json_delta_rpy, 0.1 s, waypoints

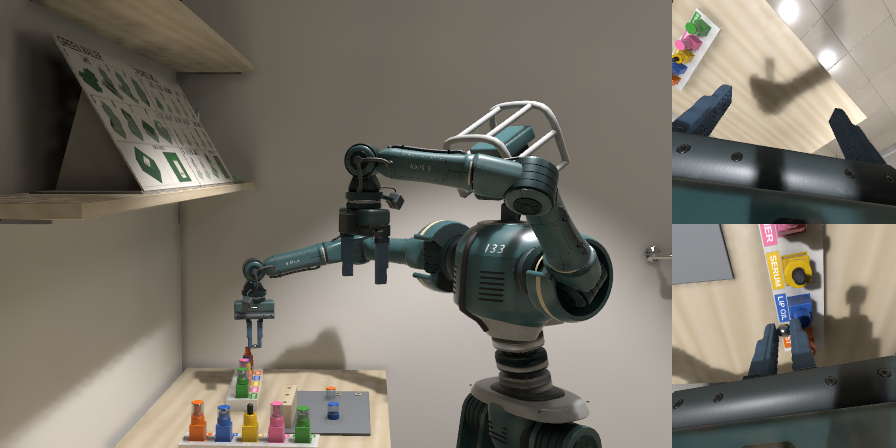R 385 -645 991, -1 0 -100, 93 -37 -1, 15. L 488 130 1289, 0 0 -100, 0 100 0, 110. Base. Camera 1217 1366 1485, -48 -88 -7, -88 48 0

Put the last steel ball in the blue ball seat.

{"right": {"position": {"x": 16.5, "y": -19.3, "z": -8.3}, "rotation": {"roll": -0.4, "pitch": -0.1, "yaw": 0.6}, "grip": 0.11}, "left": {"position": {"x": -0.1, "y": 0.1, "z": 0.0}}, "base": {"forward": 0.2, "left": -0.2, "turn_left": 0.0}}
